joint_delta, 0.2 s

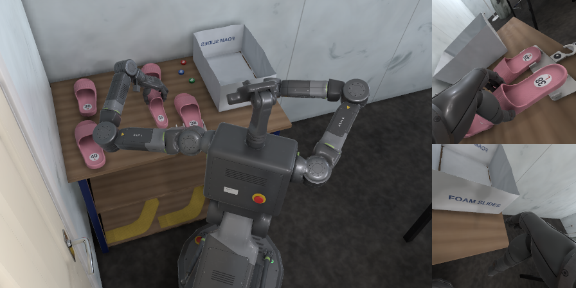R joints 122 17 -96 117 -107 87 -79, 436 16 164, 0 0 -100, 100 0 0, 96, tips 15 -12 123, 21 106 124, 4 106 125, -13 107 122, -28 104 102. L joints -29 75 56 98 112 -88 -55, 353 493 112, -1 -3 -100, -58 81 -2, 54, tips 15 -12 124, 21 -81 125, 4 -81 126, -12 -81 122, -27 -78 109. Torso joints 188. Base. Camera -894 -74 1487, 62 14 -78, 28 -96 5

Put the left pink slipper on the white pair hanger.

L496499455534505545492485t500478497i500510499m501508499r500504500l500499500 B500500500
